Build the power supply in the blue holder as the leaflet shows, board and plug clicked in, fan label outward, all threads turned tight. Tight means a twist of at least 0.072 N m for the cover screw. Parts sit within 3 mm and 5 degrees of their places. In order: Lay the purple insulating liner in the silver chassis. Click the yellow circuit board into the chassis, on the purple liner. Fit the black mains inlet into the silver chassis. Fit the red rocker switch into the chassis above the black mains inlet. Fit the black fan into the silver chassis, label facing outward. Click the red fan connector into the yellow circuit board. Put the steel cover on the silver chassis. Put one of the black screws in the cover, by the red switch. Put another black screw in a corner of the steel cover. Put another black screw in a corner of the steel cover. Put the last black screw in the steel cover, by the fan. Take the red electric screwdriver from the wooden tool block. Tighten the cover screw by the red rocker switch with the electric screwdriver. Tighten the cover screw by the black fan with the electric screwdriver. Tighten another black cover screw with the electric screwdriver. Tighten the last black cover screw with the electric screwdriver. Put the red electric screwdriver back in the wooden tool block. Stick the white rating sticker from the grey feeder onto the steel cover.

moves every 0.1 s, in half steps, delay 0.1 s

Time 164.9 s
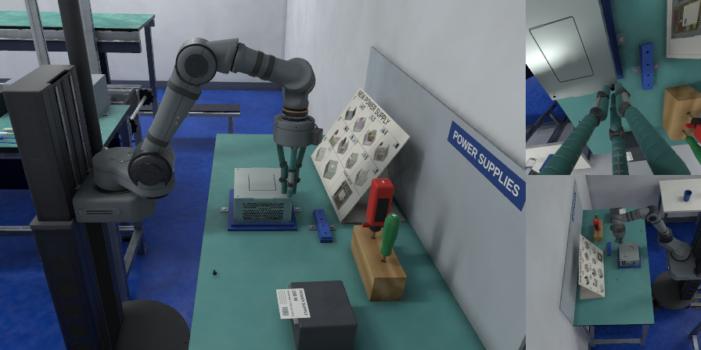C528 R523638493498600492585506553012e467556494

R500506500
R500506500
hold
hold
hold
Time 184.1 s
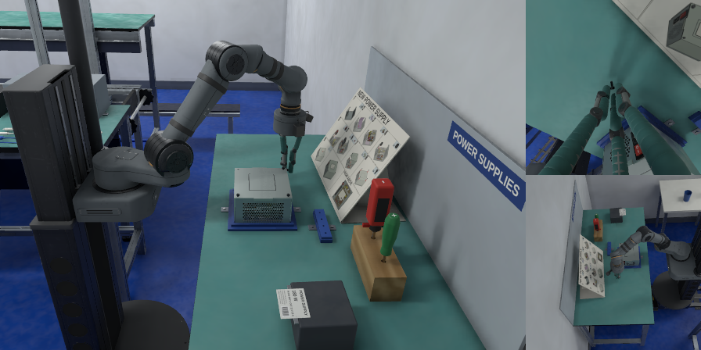C528 R526657561500600500599500490012e481564530

R435442458497536506500
R425442451495542509500
R420440450495546511500
R420440450495546511500
R418442448495546511500
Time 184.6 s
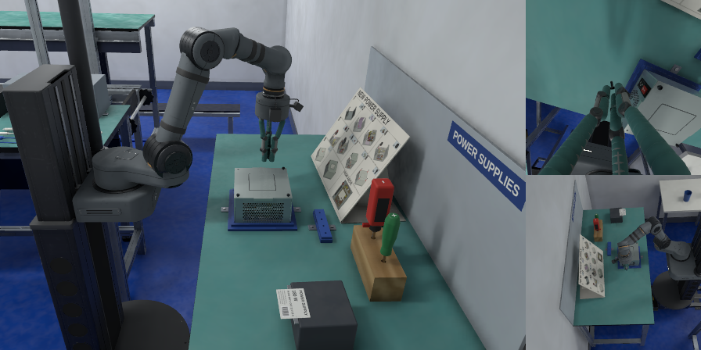C528 R508641549495600499590505456012e466554520

R416450448495546511500
R418462448493546511500
R425484451493542511500
R433504459495538511500
R449520469495528509500e475500472
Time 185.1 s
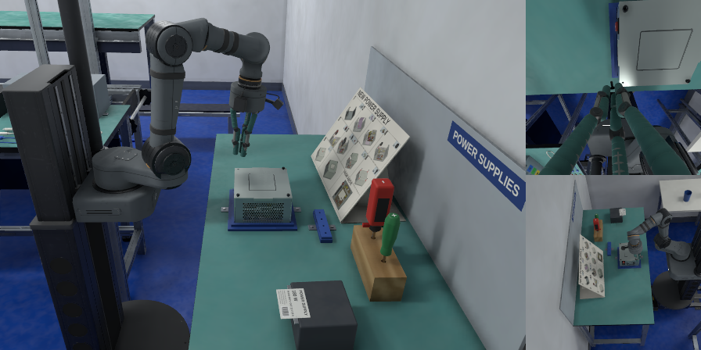C528 R487632536487599499565508424012e449549507

R464526478497520506500
R478524486498512504500
R487514493498508502500
R496506496
hold
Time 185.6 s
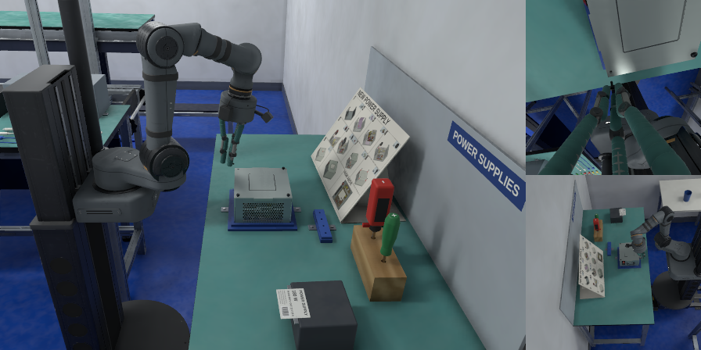C528 R480637531483599499552508415012e444549502

hold
R500500500
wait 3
R500506500501500508500
R502512500500500518500
R504518500499500530500
